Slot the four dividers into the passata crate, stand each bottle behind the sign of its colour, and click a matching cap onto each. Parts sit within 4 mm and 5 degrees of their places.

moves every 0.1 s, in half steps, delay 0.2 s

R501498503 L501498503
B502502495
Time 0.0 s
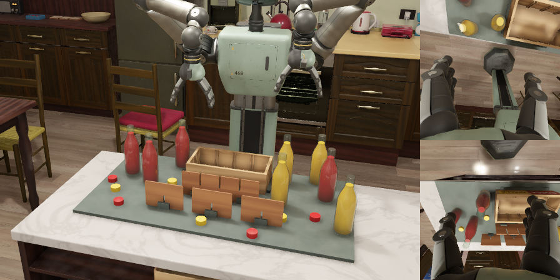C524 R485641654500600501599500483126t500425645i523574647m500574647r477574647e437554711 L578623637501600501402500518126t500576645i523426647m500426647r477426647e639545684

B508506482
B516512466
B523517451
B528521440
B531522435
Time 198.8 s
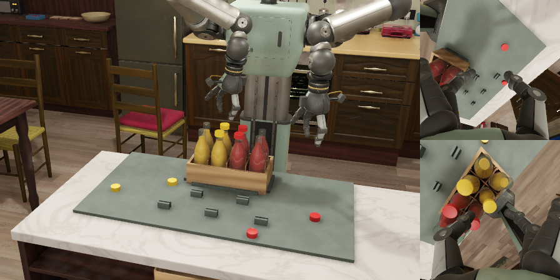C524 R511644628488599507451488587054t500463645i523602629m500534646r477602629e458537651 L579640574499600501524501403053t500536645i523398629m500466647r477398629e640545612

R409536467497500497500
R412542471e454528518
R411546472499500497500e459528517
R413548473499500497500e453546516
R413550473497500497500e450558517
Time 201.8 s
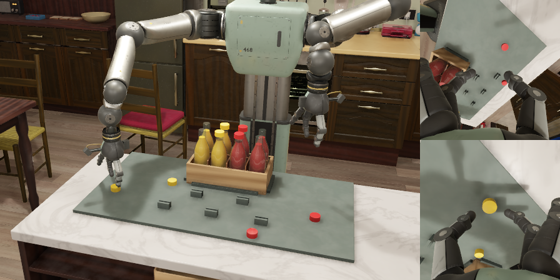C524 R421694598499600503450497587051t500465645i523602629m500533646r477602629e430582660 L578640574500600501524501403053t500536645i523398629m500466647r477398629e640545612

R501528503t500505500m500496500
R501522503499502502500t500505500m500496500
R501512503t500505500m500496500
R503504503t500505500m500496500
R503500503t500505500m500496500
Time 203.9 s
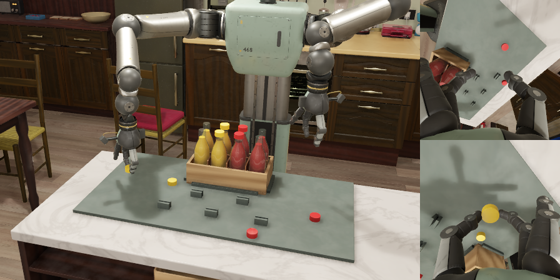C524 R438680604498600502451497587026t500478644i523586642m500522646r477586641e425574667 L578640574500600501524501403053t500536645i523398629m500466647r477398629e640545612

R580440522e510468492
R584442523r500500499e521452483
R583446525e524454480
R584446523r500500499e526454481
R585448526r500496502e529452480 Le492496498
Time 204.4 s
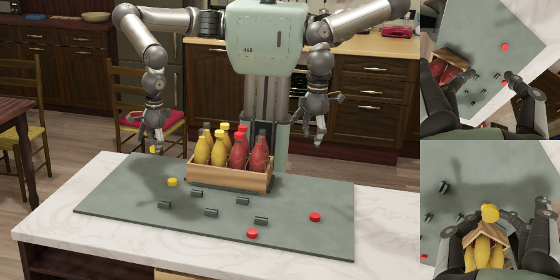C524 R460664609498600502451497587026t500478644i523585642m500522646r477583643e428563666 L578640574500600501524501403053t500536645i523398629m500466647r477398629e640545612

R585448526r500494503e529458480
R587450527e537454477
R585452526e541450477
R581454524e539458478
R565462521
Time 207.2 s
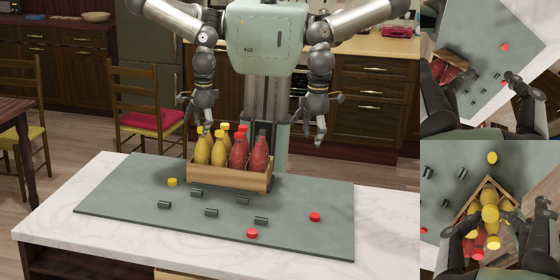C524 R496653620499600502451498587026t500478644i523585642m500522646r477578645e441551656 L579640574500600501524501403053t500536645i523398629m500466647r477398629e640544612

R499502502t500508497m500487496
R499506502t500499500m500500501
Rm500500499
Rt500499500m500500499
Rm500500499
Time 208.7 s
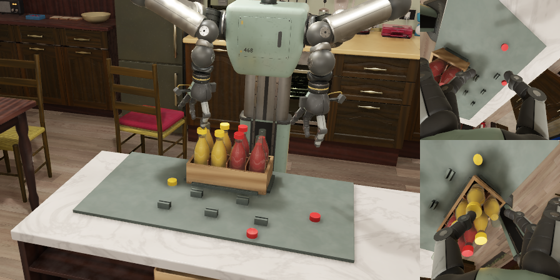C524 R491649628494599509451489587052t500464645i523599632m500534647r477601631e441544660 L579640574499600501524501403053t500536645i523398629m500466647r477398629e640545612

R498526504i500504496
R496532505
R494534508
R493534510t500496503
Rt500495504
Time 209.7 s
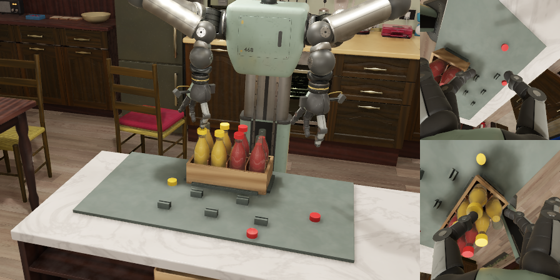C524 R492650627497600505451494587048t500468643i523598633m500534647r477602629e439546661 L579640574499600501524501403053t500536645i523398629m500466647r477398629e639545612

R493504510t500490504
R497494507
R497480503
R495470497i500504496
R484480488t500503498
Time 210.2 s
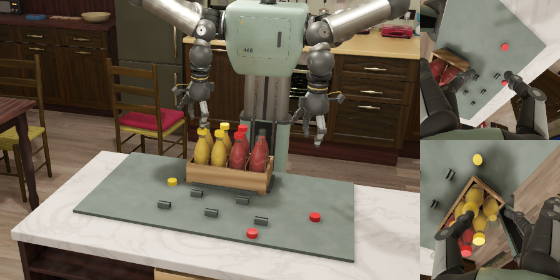C524 R491648628495599509451490587058t500459648i523598633m500534647r477602629e440544661 L578640574500600501524501403053t500536645i523398629m500466647r477398629e639545612

R472504479500500500500t500506498
R463536470499500497500t500506498e494520493
R460562466496498498500t500503498i500504496
R460582468495498497500t500502499
R462594473493500497500
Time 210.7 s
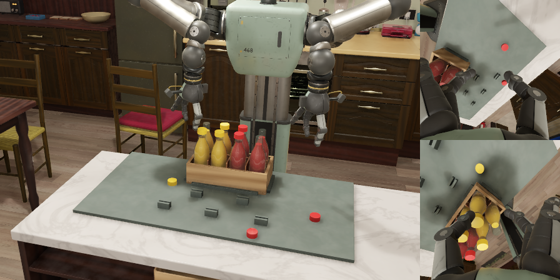C524 R483652621496600509451490586053t500463646i523598634m500534647r477602629e439547661 L579640574499600501524501403053t500536645i523398629m500466647r477398629e640545612

R464600477493500497500e480578486
R466600478493500497500i500504496e481582489
R468600479e488584488
R470596479495500497500e490580493
R474578484e499562493
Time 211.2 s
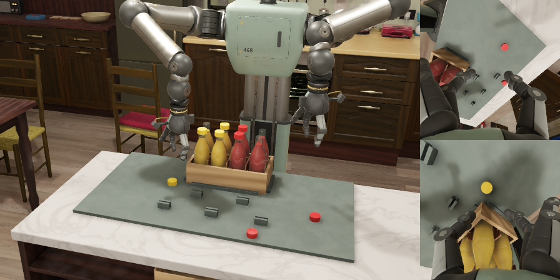C524 R473682613499600504450496587052t500464645i523597634m500534647r477602629e434567658 L578640574500600501524501403053t500536645i523398629m500466647r477398629e640544612

R481554489497500501500i500504497
R494526495
R500506500
Ri500504496
hold
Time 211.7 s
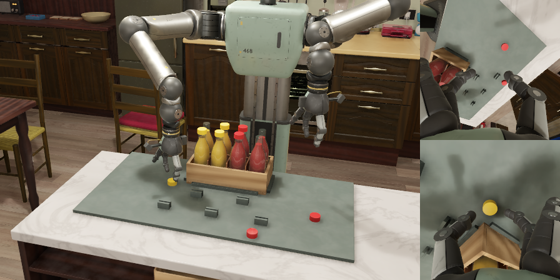C524 R469693610499600502450497587052t500464645i523599632m500534647r477602629e434576657 L579640574500600501524501403053t500536645i523398629m500466647r477398629e640545612

R501500503t500502500m500498500
R503508503t500505500m500495500
R505518504t500505500m500495500
R505524504t500505500m500495500
R503526503501500498500t500506500m500494500e503526493
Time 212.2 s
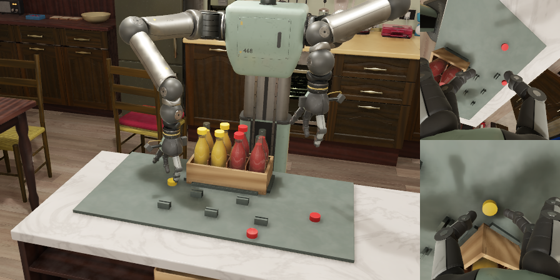C524 R470695611499600502450498587046t500467645i523598633m500531647r477602629e434577656 L578640574500600501524501403053t500536645i523398629m500466647r477398629e640545612

R501522503t500506500m500494500e501530498
R500514504500500500500t500506500m500494500e500526500
Rt500506500m500494500
R501500503t500506500m500494500
Rt500502499m500498499
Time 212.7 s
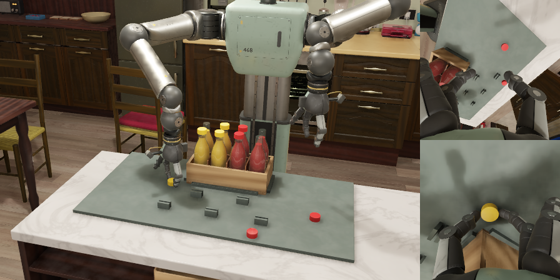C524 R470700611499600503450497587031t500475645i523598633m500523647r477602629e434583656 L578640574500600501524501403053t500536645i523398629m500466647r477398629e640544612

Rt500513495i500503498m500480492r500498502
Rt500524489i500499500m500464481r500496504
Rt500532484i500496503m500455472r500494505
Rt500530485i500494505m500456473r500494505
Ri500493505r500494505
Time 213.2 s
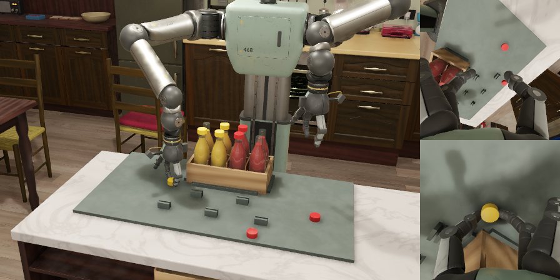C524 R470700611499600503450497587026t500477644i523597634m500521646r477599632e434583656 L579640574500600501524501403053t500536645i523398629m500466647r477398629e640544612

R501494503i500493505m500455473r500494505
R502476505t500529486i500494504r500493505
R506452511i500493504r500493505
R514428526
R518412541i500495503r500496502
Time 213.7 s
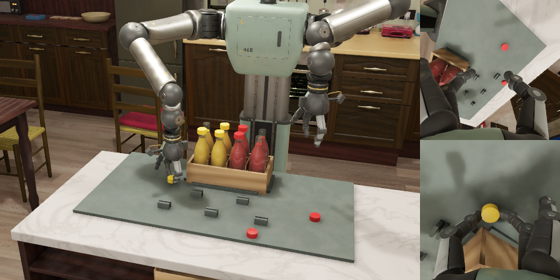C524 R470695612500600503450498587026t500478644i523588640m500521646r477590639e433580658 L578640574500600501524501403053t500536645i523398629m500466647r477398629e640544612

R523404550i500495502r500499501
R527402552i500496502r500499501
R531404552r500498501e492450523
R534406551i500497501r500500499e500432520
R543408546e510428511
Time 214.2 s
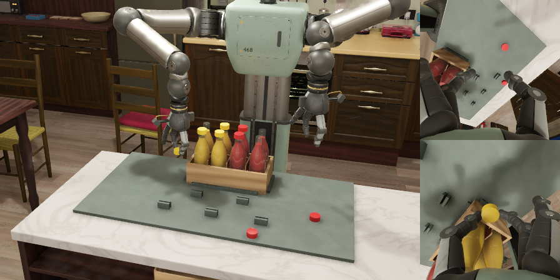C524 R478667626499600502450498587026t500478644i523581644m500521646r477585642e427567666 L578640574500600501524501403053t500536645i523398629m500466647r477398629e640544612

R553412542500500500500e520424505
R567420535e535424490
R576432526e543438478
R569450517
R552470511
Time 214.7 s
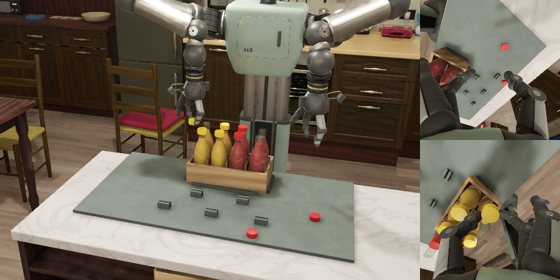C524 R492647634499600502450498587026t500478644i523578645m500521646r477583644e434547667 L578640574500600501524501403053t500536645i523398629m500466647r477398629e640544612

R530486507
hold
hold
hold
R499514502501500498500
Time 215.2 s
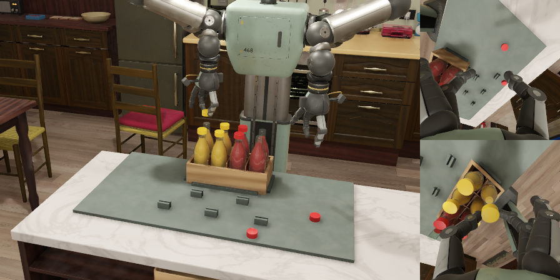C524 R499643636499600502450498587026t500478644i523578645m500521646r477583644e438544663 L579640574500600501524501403053t500536645i523398629m500466647r477398629e640545612

R502532501500500496500
R500538500
R500534500
R501526503
R500518504
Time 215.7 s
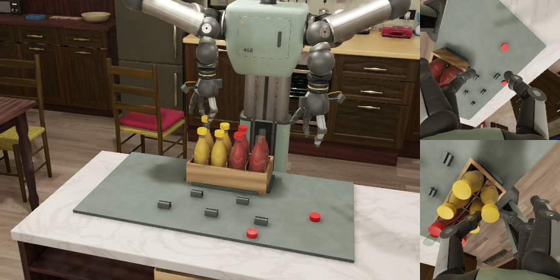C524 R499651635501600503450498587026t500478644i523578645m500521646r477583644e437549661 L579640574500600501524501403053t500536645i523398629m500466647r477398629e640545612

hold
hold
hold
R499502502t500515495m500475490r500503498
R500506500t500501500m500499500r500501500
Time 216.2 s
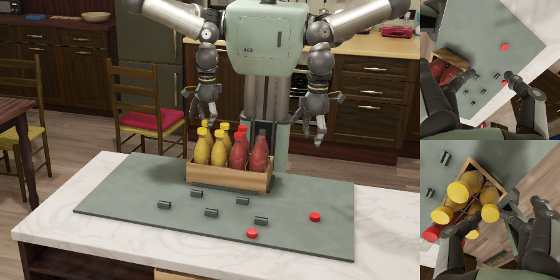C524 R499653636501600502450499587026t500478644i523578645m500521646r477583644e437551661 L579640574500600501524501403053t500536645i523398629m500466647r477398629e640545612

R501506503t500499500m500500501
R501502503m500500499
R499500502t500499500m500500499
R499496502i500502499
R499482502t500495500i500507497m500504500r500505497e502484505
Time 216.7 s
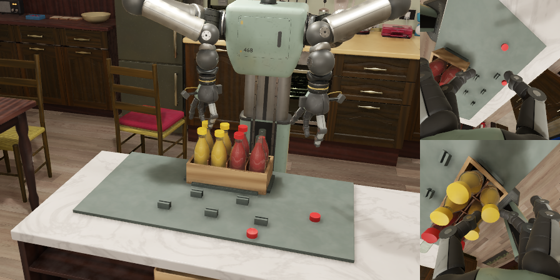C524 R500654635501600502450499587031t500476644i523578645m500524646r477584643e437551660 L579640574500600501524501403053t500536645i523398629m500466647r477398629e640545612

R499468506502500501500t500489500i500513493m500509500r500511493
R494468517511500505500t500488500i500514492m500511500r500509494
R487478529517500510500t500492500i500513491m500507500r500511492
R480490535512500508500i500512491r500506495
R479500536i500509493m500501501
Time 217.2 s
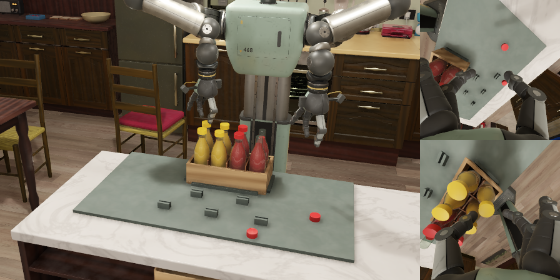C524 R498648639498600509450491586050t500465644i523593637m500534646r477593637e439546661 L579640574500600501524501403053t500536645i523398629m500466647r477398629e640544612

R486510526i500506495r500504497
R492516512
R498518504t500500501r500506495
R500524504t500500501i500501499
R497530505r500504496
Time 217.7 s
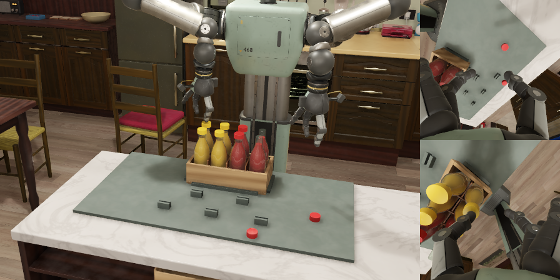C524 R495649643497600509450490586051t500466644i523602629m500535647r477598634e436548663 L579640574499600501524501403053t500536645i523398629m500466647r477398629e640544612

R497532507t500497502
R494532508t500495503
Rt500493504
hold
Rt500491505
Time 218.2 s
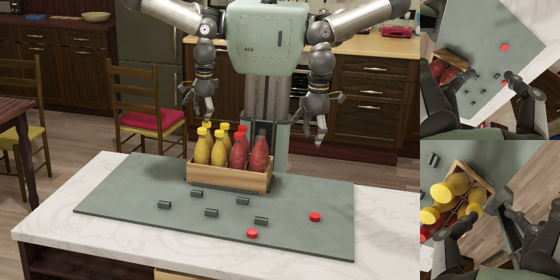C524 R495650642498600506450494587048t500469642i523602629m500535647r477597634e434549664 L579640574499600501524501403053t500536645i523398629m500466647r477398629e639545612

Rt500490505r500504497 L498502499
R494522513t500489506 L499516493500504500500
R494514513t500488505 L500534485500510500500
R496504509t500488504r500504496 L503548479500522500500
R497492505 L505552480500530500500
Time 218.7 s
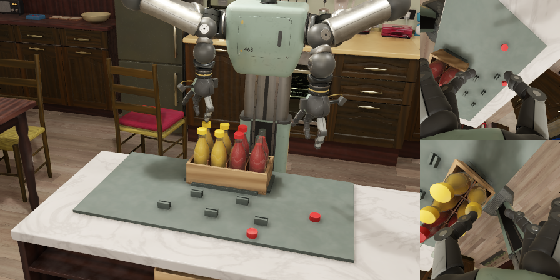C524 R495649643498600507450493587051t500466645i523602629m500535647r477599632e434548665 L579644573499600501520501402053t500536645i523398629m500466647r477398629e639547611

R498476504r500504497e514478498 L505552485500534500500
R497462501t500497500r500502498e515458511 L508552488500536500500e488536483
R484454492502500501500t500505498r500504496e505452527 L508552488500536500500e490540482
R467458480498500499500t500507498r500502498e490470535 L509550491500534500500e490542484
R443470467495500497500t500506498 L507550490500534500500e490546484
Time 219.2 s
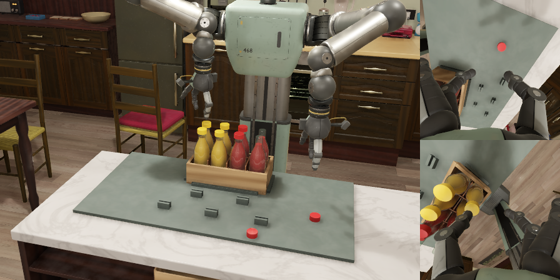C524 R493642642497599511450489586059t500458647i523602629m500535647r477601630e436541668 L580659567500600502488502401053t500536645i523398629m500466647r477398629e636555607

R423484456493500497500 L506554487500536500500e487544485
R415496450491500496500 L505554485500536500500e484544486
R413504449491500496500t500501499 L505554485500536500500e484542488
R417506451490500498500 L508554488500536500500
R424506454492500498500 L509552486500534500500e478536490
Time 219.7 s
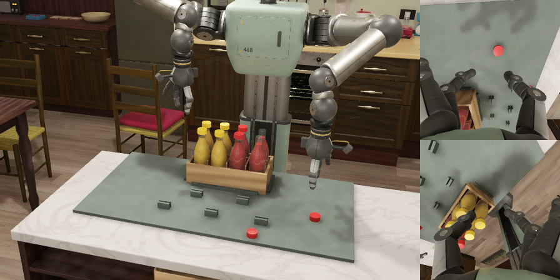C524 R470639628501600503450498587053t500464645i523602629m500535647r477603629e427543681 L582676563501600503453503412053t500536645i523398629m500466647r477398629e633567603

R440506463 L510552487500534500500e480546491
R457506474 L510554487500534500500e482542492
R480502486 L508550488500526500500e482542492
L507544490498516499500e485542495
L506526496e491530496
